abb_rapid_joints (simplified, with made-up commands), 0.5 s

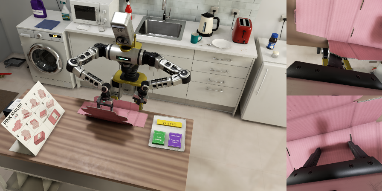R joints 95 20 -112 105 -107 68 88, 439 -40 17, 27 1 -96, 2 -100 0, 89. L joints 91 65 -112 137 -107 60 76, 305 171 22, 10 -26 -96, 2 -97 26, 0. Torso joints 430. Base. Camera 1682 558 1373, -73 -18 -65, -26 96 3
T_ROB_R: MoveAbsJ [95.0,20.1,-112.2,104.6,-107.1,67.7,88.4], v10, fine, tool0;
T_ROB_R: g_MoveTo 89.4;
T_ROB_L: MoveAbsJ [91.3,65.4,-112.1,137.4,-106.6,59.8,76.0], v10, fine, tool0;
T_ROB_L: g_MoveTo 0.0;
Set_torso [429.6];
Set_base [0.0,0.0,0.0];

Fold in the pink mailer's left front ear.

T_ROB_R: MoveAbsJ [93.7,19.9,-113.1,104.0,-108.0,66.7,88.1], v20, fine, tool0;
T_ROB_R: g_MoveTo 89.5;
T_ROB_L: MoveAbsJ [94.9,55.4,-108.9,123.6,-95.4,60.5,69.8], v150, fine, tool0;
T_ROB_L: g_MoveTo 0.8;
